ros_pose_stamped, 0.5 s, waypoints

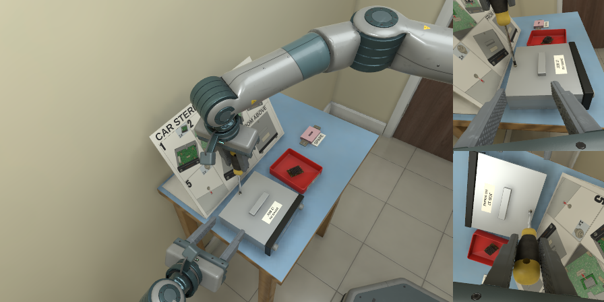R 684 43 203, 2 -24 -97, 99 10 -1, 32. L 641 168 99, 9 -88 -47, -99 -10 0, 70. Base. Camera 406 423 815, 40 -50 -77, -82 -56 -7
right_pose: {position: {x: 0.6839, y: 0.0433, z: 0.2031}, orientation: {x: 0.664, y: 0.738, z: -0.083, w: 0.088}}
right_gripper: {position: 0.0324}
left_pose: {position: {x: 0.6411, y: 0.1684, z: 0.0993}, orientation: {x: 0.636, y: -0.574, z: 0.383, w: 0.346}}
left_gripper: {position: 0.0702}
base: {forward: 0.0000, left: 0.0000, turn_left: 0.000}

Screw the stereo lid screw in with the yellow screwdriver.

right_pose: {position: {x: 0.6889, y: 0.0399, z: 0.2009}, orientation: {x: 0.979, y: 0.164, z: -0.122, w: 0.022}}
right_gripper: {position: 0.0002}
left_pose: {position: {x: 0.6412, y: 0.1684, z: 0.0993}, orientation: {x: 0.636, y: -0.574, z: 0.383, w: 0.345}}
base: {forward: -0.0001, left: 0.0000, turn_left: 0.000}
